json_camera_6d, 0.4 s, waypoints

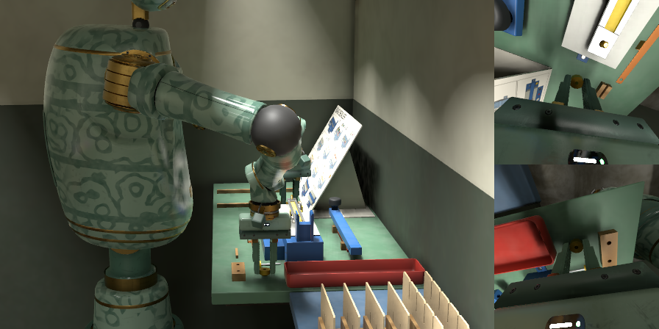R 39 229 1673, 0 98 21, -100 1 -5, 24. L 118 103 2107, 0 98 22, -98 5 -19, 22. Base. Camera 1425, -1 -98 -21
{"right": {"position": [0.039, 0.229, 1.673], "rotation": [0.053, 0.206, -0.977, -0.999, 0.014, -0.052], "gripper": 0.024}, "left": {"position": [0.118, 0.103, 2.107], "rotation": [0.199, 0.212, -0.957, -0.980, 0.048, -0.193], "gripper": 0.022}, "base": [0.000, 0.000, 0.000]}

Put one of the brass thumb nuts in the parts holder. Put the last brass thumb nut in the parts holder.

{"right": {"position": [0.039, 0.238, 1.674], "rotation": [0.037, 0.211, -0.977, -0.999, 0.011, -0.035], "gripper": 0.039}, "left": {"position": [0.117, 0.141, 2.114], "rotation": [0.043, 0.226, -0.973, -0.999, 0.023, -0.039], "gripper": 0.017}, "base": [0.000, 0.000, 0.000]}
